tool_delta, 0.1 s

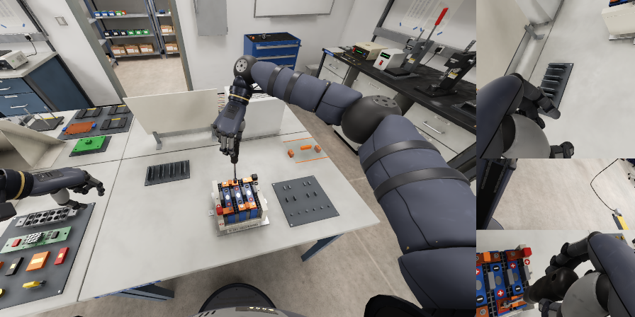R -13 373 384, 0 100 0, -49 0 -87, 26, tips 15 26 124, 24 67 125, 6 66 125, -10 40 62, -21 39 56. L -417 434 238, 0 100 0, -53 0 -85, 19, tips 15 -23 125, 16 -70 125, 6 -43 74, -10 -40 66, -21 -39 59. Base. Camera 677, 0 74 67, 100 0 0

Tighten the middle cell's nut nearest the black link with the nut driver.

R501499500501500554485t502517495i499492498m500492497r500500497l501499499 L501499500500500500499t500500500i500500500m500499500r500500500l500500500 B500500500
